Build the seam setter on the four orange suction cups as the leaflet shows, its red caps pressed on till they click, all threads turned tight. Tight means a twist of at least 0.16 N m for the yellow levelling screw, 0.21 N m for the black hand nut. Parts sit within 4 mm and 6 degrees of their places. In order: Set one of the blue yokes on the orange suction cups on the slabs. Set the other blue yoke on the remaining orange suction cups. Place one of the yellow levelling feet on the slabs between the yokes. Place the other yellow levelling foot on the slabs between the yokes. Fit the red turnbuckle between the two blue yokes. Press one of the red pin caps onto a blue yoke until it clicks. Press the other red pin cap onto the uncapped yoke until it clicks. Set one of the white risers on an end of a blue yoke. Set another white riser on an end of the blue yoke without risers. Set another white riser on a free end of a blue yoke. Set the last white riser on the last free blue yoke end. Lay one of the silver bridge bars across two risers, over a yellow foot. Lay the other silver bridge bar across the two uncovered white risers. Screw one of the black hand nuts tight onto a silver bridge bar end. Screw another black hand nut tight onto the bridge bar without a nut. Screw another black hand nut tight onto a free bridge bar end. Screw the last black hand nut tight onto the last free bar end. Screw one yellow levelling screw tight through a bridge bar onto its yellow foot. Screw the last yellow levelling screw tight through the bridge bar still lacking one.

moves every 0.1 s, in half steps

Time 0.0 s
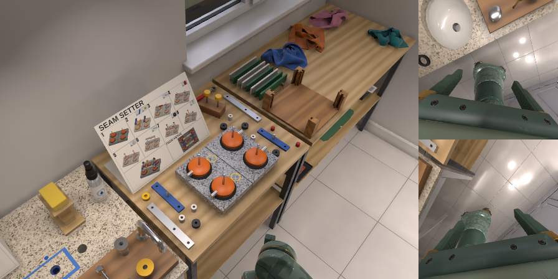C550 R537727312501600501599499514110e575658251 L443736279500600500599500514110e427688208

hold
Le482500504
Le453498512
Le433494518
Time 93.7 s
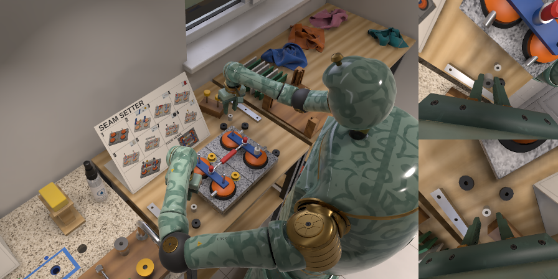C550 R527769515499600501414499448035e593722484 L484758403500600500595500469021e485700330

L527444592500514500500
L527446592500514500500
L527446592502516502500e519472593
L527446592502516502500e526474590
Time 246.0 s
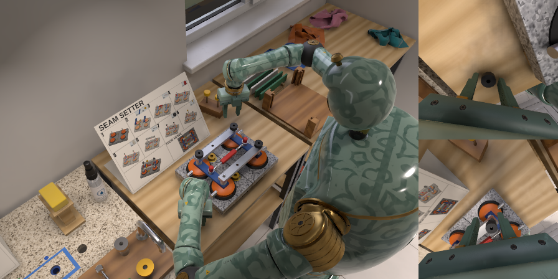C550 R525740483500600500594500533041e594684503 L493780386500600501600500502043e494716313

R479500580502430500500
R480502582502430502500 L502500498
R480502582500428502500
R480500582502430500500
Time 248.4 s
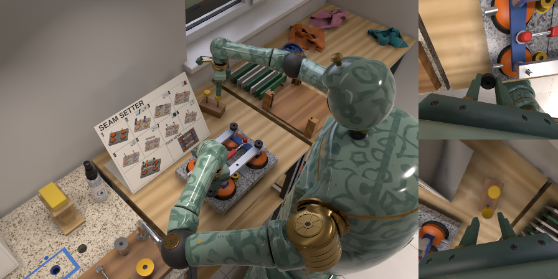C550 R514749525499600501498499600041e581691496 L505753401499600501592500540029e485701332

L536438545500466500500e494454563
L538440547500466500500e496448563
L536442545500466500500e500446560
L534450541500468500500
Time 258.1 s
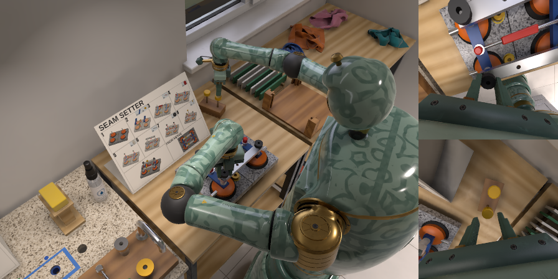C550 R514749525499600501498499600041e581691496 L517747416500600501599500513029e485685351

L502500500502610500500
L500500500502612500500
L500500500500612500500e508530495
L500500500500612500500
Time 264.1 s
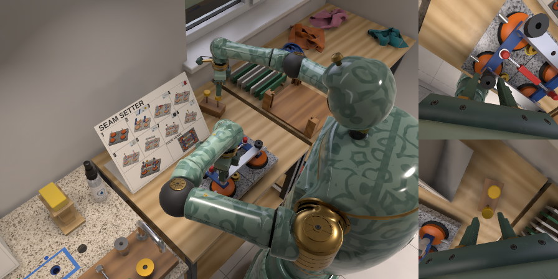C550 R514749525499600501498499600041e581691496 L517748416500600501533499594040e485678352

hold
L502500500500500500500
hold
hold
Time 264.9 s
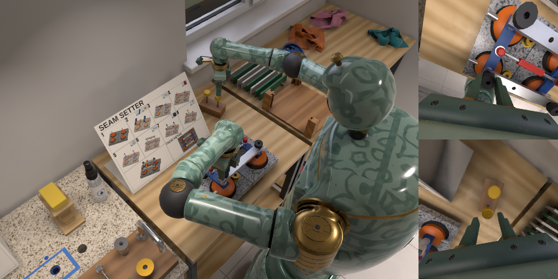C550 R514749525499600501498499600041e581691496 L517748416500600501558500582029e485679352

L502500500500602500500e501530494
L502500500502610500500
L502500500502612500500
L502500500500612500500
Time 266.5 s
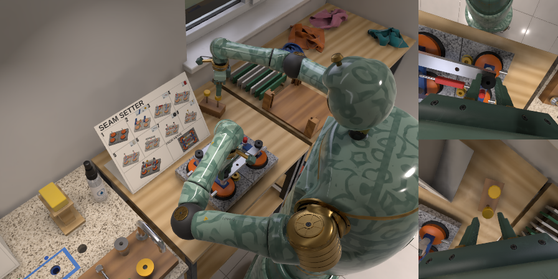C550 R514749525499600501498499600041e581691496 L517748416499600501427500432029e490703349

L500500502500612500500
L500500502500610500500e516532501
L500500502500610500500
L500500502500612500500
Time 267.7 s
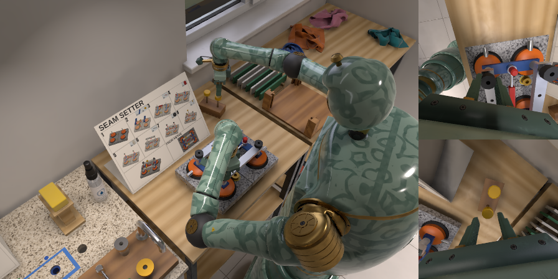C550 R514749525499600501498499600041e581691496 L517748416500600501458499591029e499717350

hold
L502500502500500500511
hold
hold
hold
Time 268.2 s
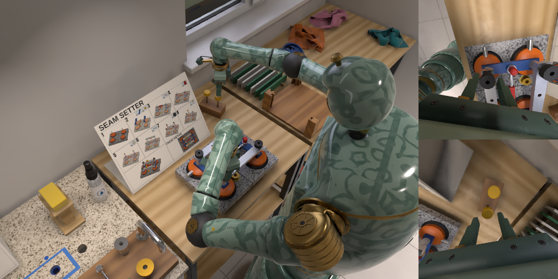C550 R514749525499600501498499600041e581691496 L517748417500600501458499591040e499717350

L502500500500486500500
L502500500500462500500
L500498498500432500500
L500498498500408500500e484478496
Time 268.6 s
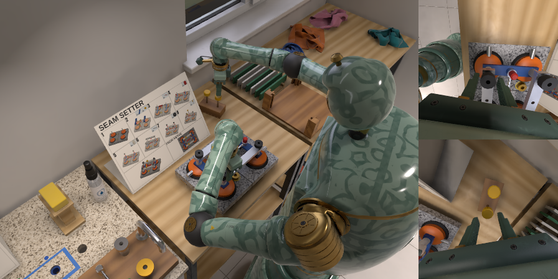C550 R514749525499600501498499600041e581691496 L517748417500600501434499575040e497715350

L500500498500394500500
L502498500500390500500
L502498500500388500500e484474499
L500498500500388500500
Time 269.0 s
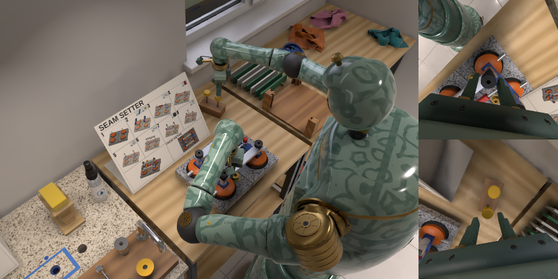C550 R514749525499600501498499600041e581691496 L517748417499600501400499503040e493709349

L500500498500388500500
L500498498500390500500e486476497
L500498500502390500500
L502500500500388500500
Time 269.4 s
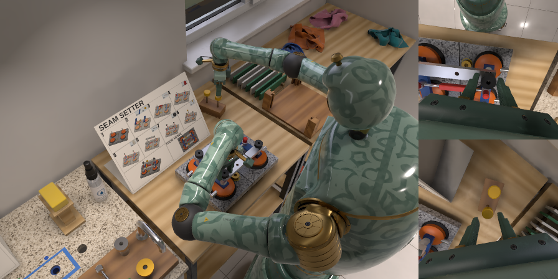C550 R514749525499600501498499600041e581691496 L517748417499600501431501428040e490703349

L502498500500388500500
L500498500500388500500e490478501
L500498498500390500500
L500500498500388498500
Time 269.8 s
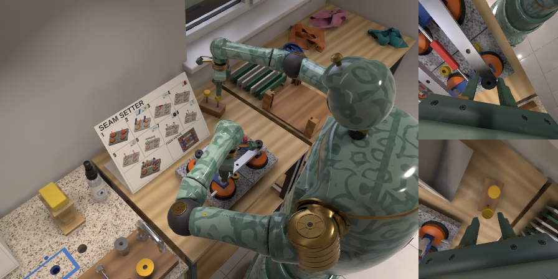C550 R514749525499600501498499600041e581691496 L517748417499600501507501400040e488697350

L500498500500388500500
L502498500500390500500e494478503
L502498500500390500500
L500500498500388498500
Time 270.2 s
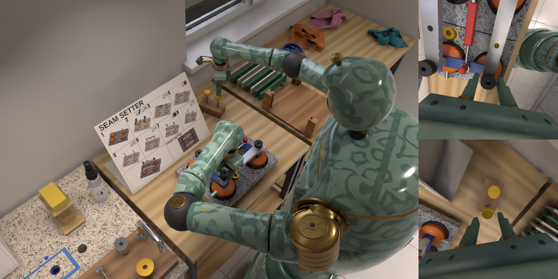C550 R514749525499600501498499600041e581691496 L517748417499600501579501439040e486691350

L500500498500388498500
L502498500500388500500e496478502
L502498500500390500500
L502498500500388500500
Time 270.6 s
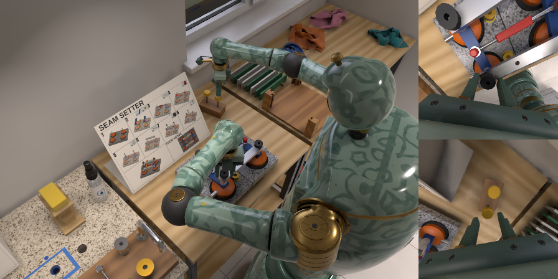C550 R514749525499600501498499600041e581691496 L517748417499600501598500518040e485686351

L500498500500388500500
L500498500500390500500e498478504
L500500498500400498500
L502500498500420498500
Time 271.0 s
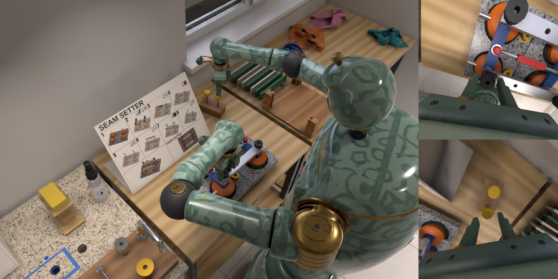C550 R514749525499600501498499600041e581691496 L517748417500600501554499584040e485680352

L500498500500448500478
L500498500500478500500
hold
hold
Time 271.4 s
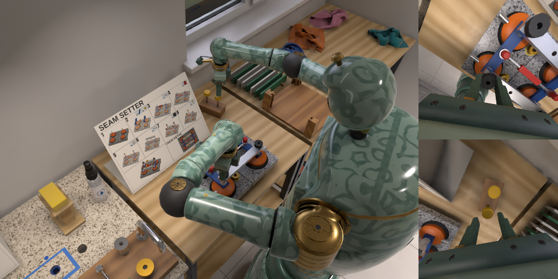C550 R514749525499600501498499600041e581691496 L517748416500600501533499594029e485678352

L502498500500514500500
L502498500500538500500
L502498500502568500500
L502500500502594500500
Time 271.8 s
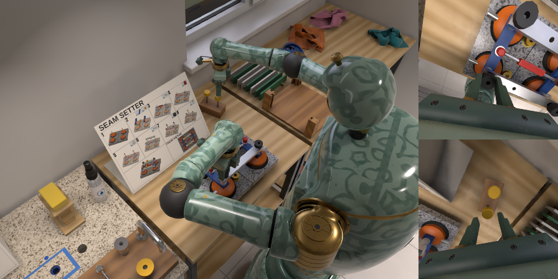C550 R514749525499600501498499600041e581691496 L517748416500600501558500581029e485680352

L502500500502606500500e501532494
L502500500502610500500
L502500500502610500500
L502500500502612500500
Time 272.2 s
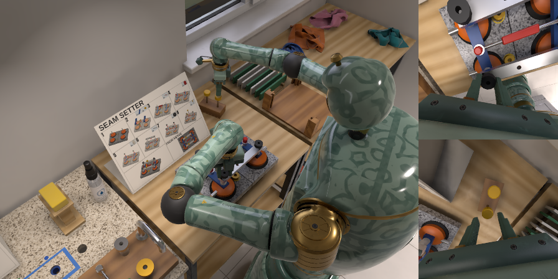C550 R514749525499600501498499600041e581691496 L517748417499600501599501513029e485686351

L502500500502610500500e505532493
L500500500502612500500
L500500500500610500500
L500500500500610500500
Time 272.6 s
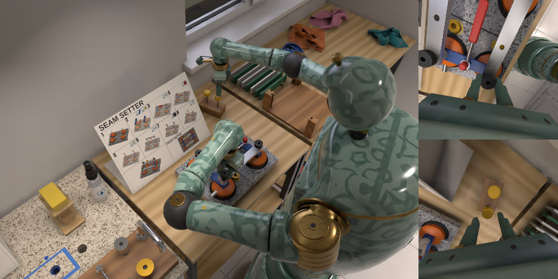C550 R514749525499600501498499600041e581691496 L517748416499600501576501435029e486691350

L500500500500612500500e508532495
L500500500500612500500
L500500500500612500500
L500500500500610500500
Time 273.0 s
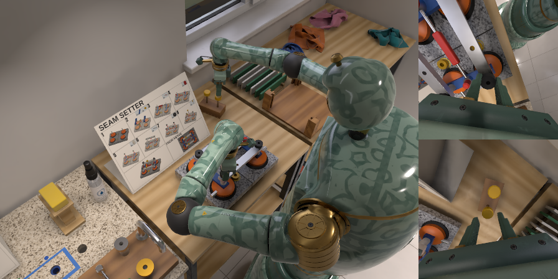C550 R514749525499600501498499600041e581691496 L517748416499600501502501400029e488697349

L500500500500610500500e512530497
L500500502500612500500
L500500502500612500500
L500500502500612500500
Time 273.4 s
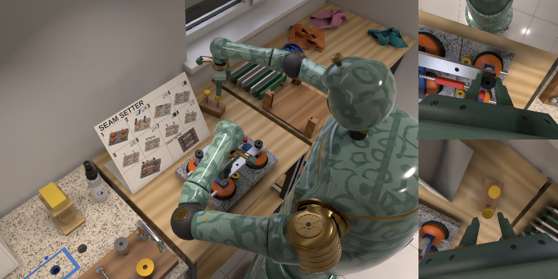C550 R514749525499600501498499600041e581691496 L517748416499600501427500432029e490703349

L500500502500610500500e516530501
L500500502500610500500
L500500502500612500500
L500500502500612500500e518528502
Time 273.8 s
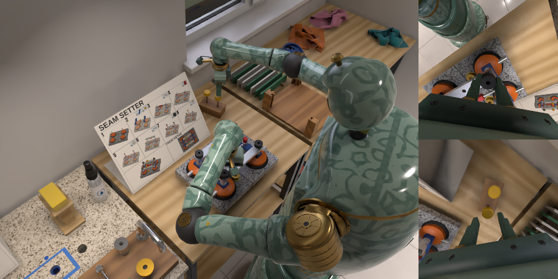C550 R514749525499600501498499600041e581691496 L517748416500600501400500508029e493709349

L500500502500612500500
L502500502500612500500
L502500502500600502500e520528504
L502500502500580500500
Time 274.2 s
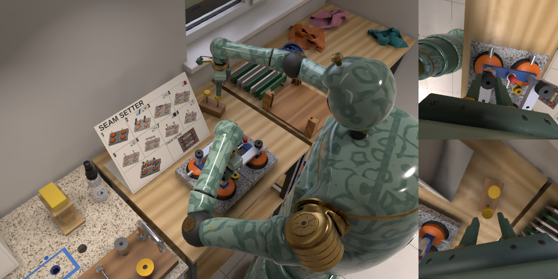C550 R514749525499600501498499600041e581691496 L517748416500600501437499578029e497715349

L502500502502552500500
L502500502502524500500
hold
hold
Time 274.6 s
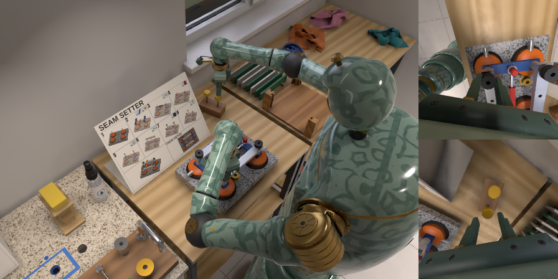C550 R514749525499600501498499600041e581691496 L517748416500600501458499591029e499716349

L502500502502500500511
hold
hold
hold
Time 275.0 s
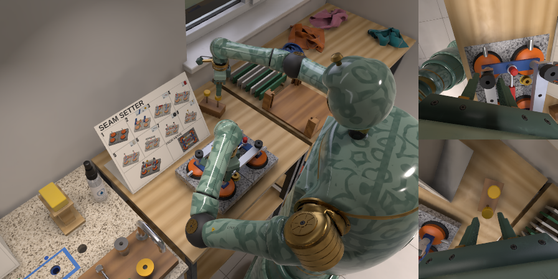C550 R514749525499600501498499600041e581691496 L517748417500600501458499591040e499717349

L502498500500494500500
L500498500500474500500
L500500500500448500500
L500500498500420500500e486482499
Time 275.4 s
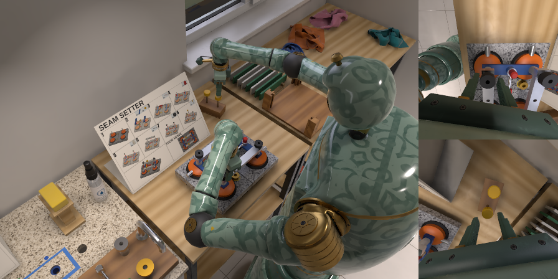C550 R514749525499600501498499600041e581691496 L517748417500600501441499581040e498715349

L500498498500398500500
L502498498500390500500e482474500
L502498500500390500500
L502500500500390500500
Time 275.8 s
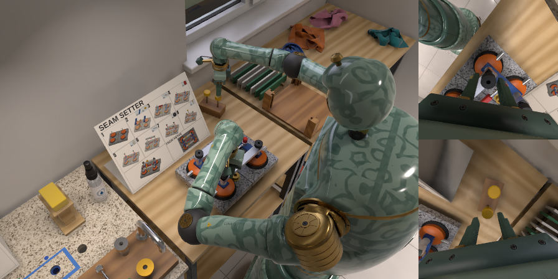C550 R514749525499600501498499600041e581691496 L518748417499600501401499514040e494710349

L500500500500388500500e486474499
L500498498500390498500
L500498498500390498500
L500498500500388500500e488476501
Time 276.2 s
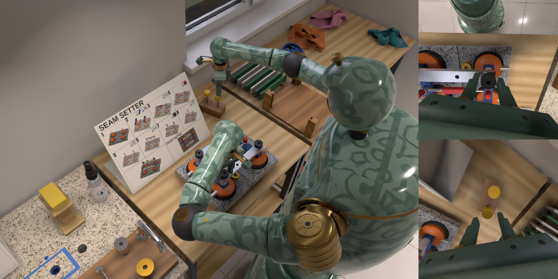C550 R514749525499600501498499600041e581691496 L517748416500600501423501436040e490703349

L500498500500388500500
L502498500500390500500
L502498498500388500500e492476503
L500500498500390500500
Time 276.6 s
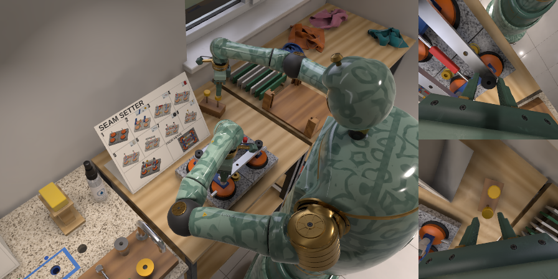C550 R514749525499600501498499600041e581691496 L517748417499600501498501400040e488698349

L500500500500390500500
L500498500500388498500
L502498500500390498500e494478503
L502498498500390500500
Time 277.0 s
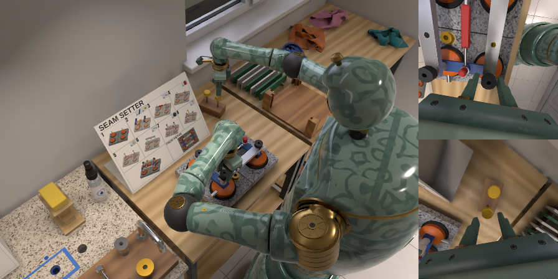C550 R514749525499600501498499600041e581691496 L517748417500600501572501431040e486692350

L502498498500388500500
L500498500500388500500e494476505
L500500500500388498500
L500500500500390498500
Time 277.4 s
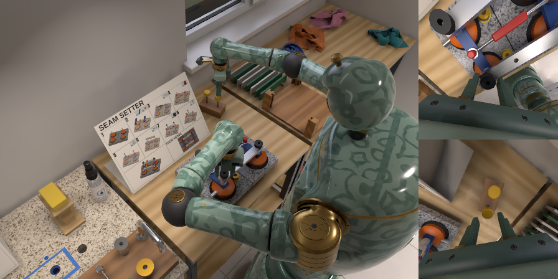C550 R514749525499600501498499600041e581691496 L517748417500600501600500508040e485687351

L500498500500390500500
L502498498500390500500e498476504
L502498498500392500500
L500498500500410498500
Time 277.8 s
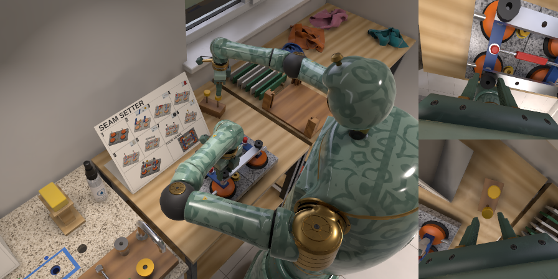C550 R514749525499600501498499600041e581691496 L517748417499600501561500579040e485681352

L500500500500432498478
L500500500500464500500
L502498498500488500500
L502498500
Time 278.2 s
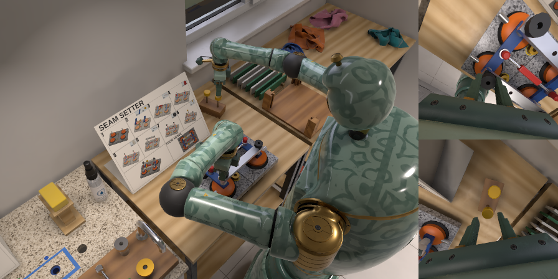C550 R514749525499600501498499600041e581691496 L517748416500600501533499594029e485678352

L502498500500506500500
L502498500500526500500
L502498500500552500500e502520498
L502498500500580500500
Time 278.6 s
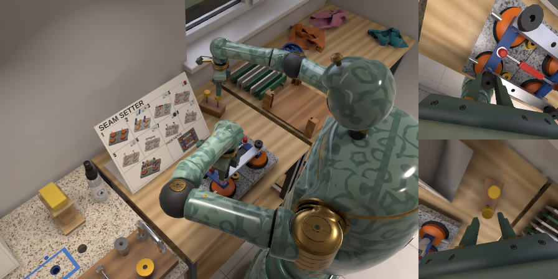C550 R514749525499600501498499600041e581691496 L517748416500600501551499586029e485680352

L502498500500602500500
L502498500502610500500
L502498500502610500500
L502498500502610500500
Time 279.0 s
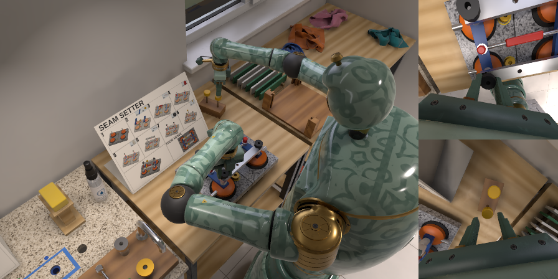C550 R514749525499600501498499600041e581691496 L517748417500600501597500524029e485685351

L502498500502610500500e505532493
L502500500502610500500
L500500500502612500500
L500500500502612500500
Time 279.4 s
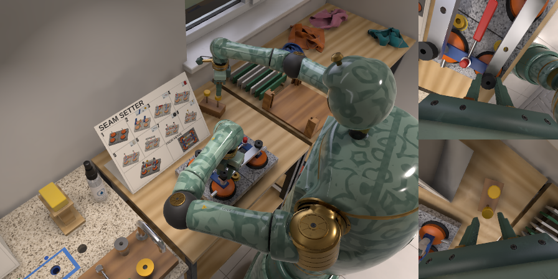C550 R514749525499600501498499600041e581691496 L517748417499600501583501444029e486691350

L500500500502610500500
L500500500502610500500e508532495
L500500500502610500500
L500500500502610500500
